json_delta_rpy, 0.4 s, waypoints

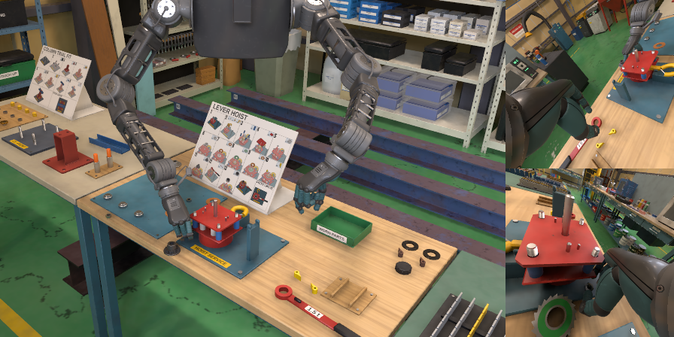R 493 -174 10, -5 25 -97, 97 24 1, 16, tips 18 25 106, 17 68 108, 6 44 74, -10 40 66. L 667 165 215, -1 0 -100, -32 95 1, 17, tips 15 -25 125, 15 -70 125, 6 -43 74, -10 -40 66. Base. Camera 1833 -68 947, -88 6 -46, 6 100 2

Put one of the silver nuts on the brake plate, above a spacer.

{"right": {"position": {"x": -0.3, "y": -0.4, "z": -15.5}, "grip": 0.17, "thumb": {"thumb_x": 0.0, "thumb_y": -0.1, "thumb_z": 0.0}, "index": {"index_x": -0.1, "index_y": 0.1, "index_z": 0.0}, "middle": {"middle_x": -0.8, "middle_y": 0.0, "middle_z": 0.0}, "ring": {"ring_x": 0.0, "ring_y": -0.4, "ring_z": -0.3}}, "left": {"position": {"x": 0.1, "y": 0.0, "z": 0.0}, "thumb": {"thumb_x": -0.1, "thumb_y": -0.3, "thumb_z": 0.0}, "index": {"index_x": -0.3, "index_y": 0.7, "index_z": -0.1}, "middle": {"middle_x": -0.1, "middle_y": -0.3, "middle_z": -0.4}, "ring": {"ring_x": 0.0, "ring_y": 0.0, "ring_z": -0.1}}}
